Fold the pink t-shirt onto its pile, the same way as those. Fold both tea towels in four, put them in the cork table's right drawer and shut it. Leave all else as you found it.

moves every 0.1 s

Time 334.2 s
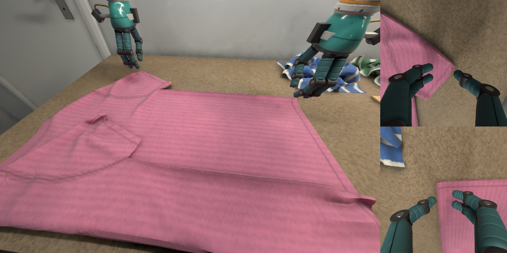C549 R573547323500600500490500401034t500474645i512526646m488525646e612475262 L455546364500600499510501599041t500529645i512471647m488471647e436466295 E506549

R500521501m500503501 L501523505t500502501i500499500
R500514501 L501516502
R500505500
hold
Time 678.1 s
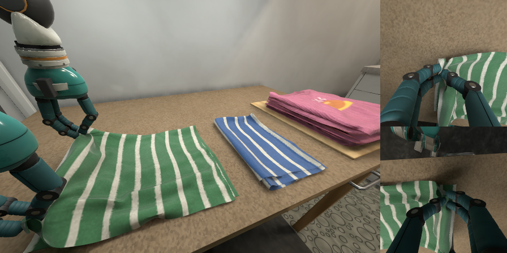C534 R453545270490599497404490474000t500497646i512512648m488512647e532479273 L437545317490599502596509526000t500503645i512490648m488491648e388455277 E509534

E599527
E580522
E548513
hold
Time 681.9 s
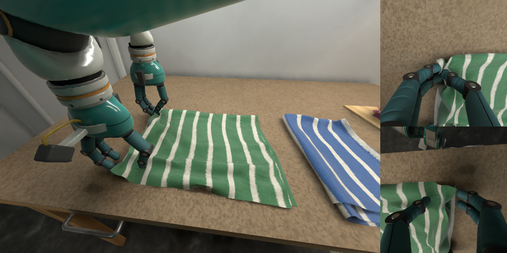C541 R467557288500600500401500513050t500466646i512533647m488533646e534482258 L472556335500600502599500487000t500503645i512490648m488491648e412458317 E531540

R497500500
R497500500
R497500500
R497500500
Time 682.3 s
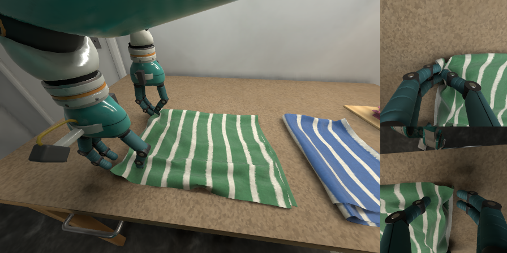C541 R466557288500600500401500513050t500466646i512533647m488533646e532482258 L472556335500600502599500487000t500503645i512490648m488491648e412458317 E531540

R498500501
R498500501
hold
hold
hold
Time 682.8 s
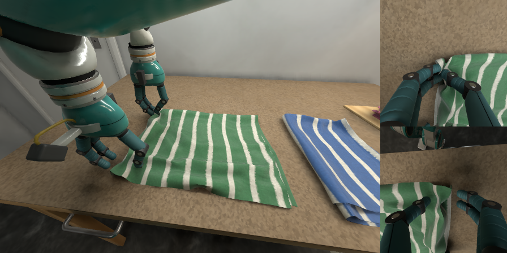C541 R465557288500600500401500513050t500466646i512533647m488533646e531482258 L472556335500600502599500487000t500503645i512490648m488491648e412458317 E531540

R502501501500500499500
R504502502499500497500
R504502502499500496500
R503502502499500496500
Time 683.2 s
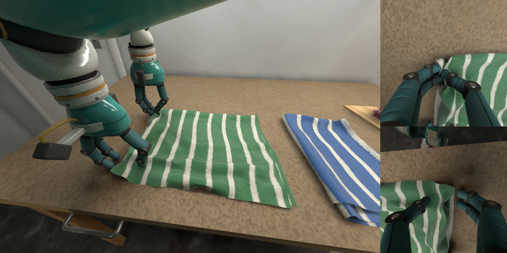C541 R467558289505600499401505513050t500466646i512533647m488533646e530482257 L472556335500600502599500487000t500503645i512490648m488491648e412458317 E531540

hold
R501501501
hold
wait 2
R500501500
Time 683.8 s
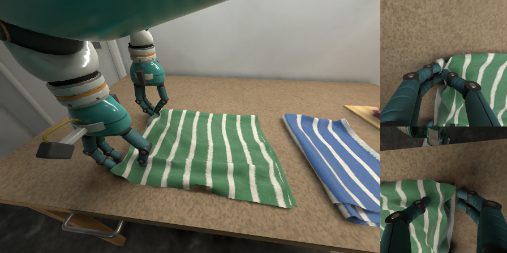C541 R467558289506600499401506513050t500466646i512533647m488533646e528482257 L472556335500600502599500487000t500503645i512490648m488491648e412458317 E531540

R500503500
R500504500
R500504500
hold
hold
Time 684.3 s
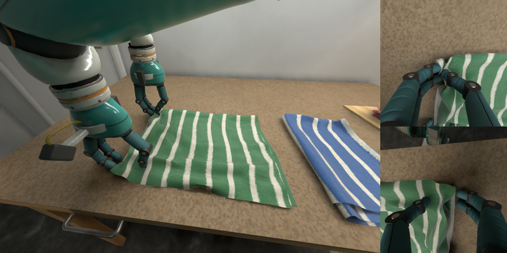C541 R467559290505600499401505513049t500466646i512532646m488532646e528482257 L472556335500600502599500487000t500503645i512490648m488491648e412458317 E531540

R501502500
Ri500501501m500501501
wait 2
R501502500t500505500i500496500m500495500
R502502500i500495500
R504501500t500505500
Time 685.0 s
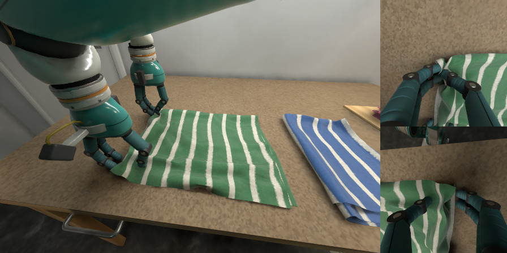C541 R467559289505600499401505513044t500470646i512531646m488531647e529482257 L472556335500600502599500487000t500503645i512490648m488491648e412458317 E531540

R505501499t500505500i500495500m500495500
R504501499t500505500i500495500m500495500
R504501500t500505500m500495500
R504502500t500505500i500495500m500495500
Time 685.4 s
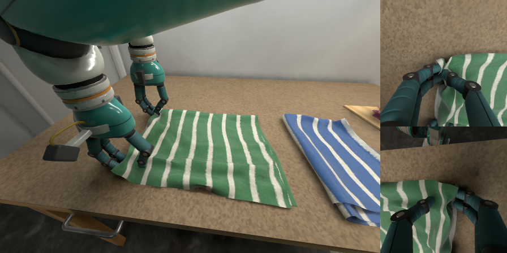C541 R469559289505600499401505513034t500475646i512528647m488525647e530482257 L472556335500600502599500487000t500503645i512490648m488491648e412458317 E531540

R504502500t500505500i500495500m500495500
R505501500t500505500m500495500
R505502500t500505500m500495500
R504502500t500505500i500495500m500495500
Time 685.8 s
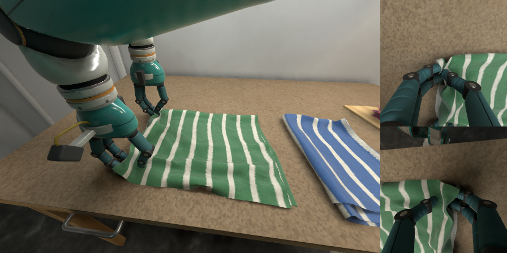C541 R470559289505600499401505513025t500481646i512526647m488520647e532482258 L472556335500600502599500487000t500503645i512490648m488491648e412458317 E531540

R505502500t500505500i500495500m500495500
R505502499t500505500i500494500m500495500
R505502500t500505500m500495500
R505502500t500505500i500494500m500495500
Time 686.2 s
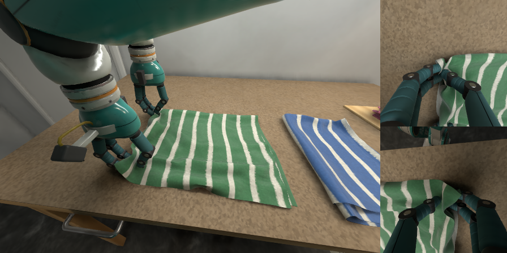C541 R471559289505600499401505513015t500487646i512525647m488515647e533482258 L472556335500600502599500487000t500503645i512490648m488491648e412458317 E531540

R505501500t500505500i500493500m500495500
R505502499t500505500m500495500
R504502500t500505500i500493499m500494500
R504502500t500505500i500493499m500494500
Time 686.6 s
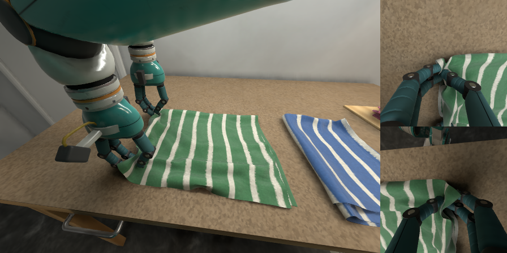C541 R472559289505600499401505513006t500492646i512520647m488510647e534482258 L472556335500600502599500487000t500503645i512490648m488491648e412458317 E531540

Rt500505499i500493499m500494499
R502501500t500506500i500494500m500497499
Ri500495500
Rt500501499i500494500
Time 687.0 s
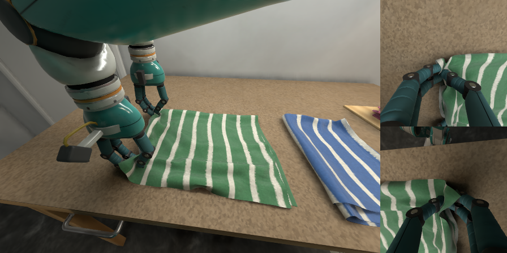C541 R473559289506600499401506513002t500495647i512515648m488512648e535482258 L472556335500600502599500487000t500503645i512490648m488491648e412458317 E531540

Ri500493499
Ri500492499
Ri500493499m500497499
Ri500493499
Ri500492499
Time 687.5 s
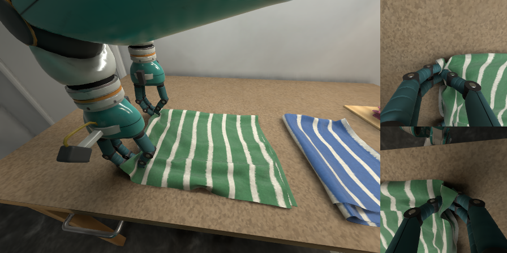C541 R473559289506600499401506513001t500492646i512511648m488511647e535482258 L472556335500600502599500487000t500503645i512490648m488491648e412458317 E531540

Ri500492499
Rt500506497i500494497m500495498
Rt500513494i500490495m500490496
R501501500t500519491i500485493m500485494
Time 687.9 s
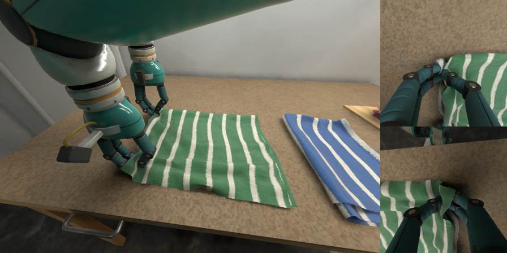C541 R473559289506600499401506513000t500493646i512509647m488510647e535482258 L472556335500600502599500487000t500503645i512490648m488491648e412458317 E531540

R501500500t500519490i500484492m500484493
Ri500485493
R501501500
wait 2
R501494500500500502500 L500496500
R502488500501500503500 L501491500
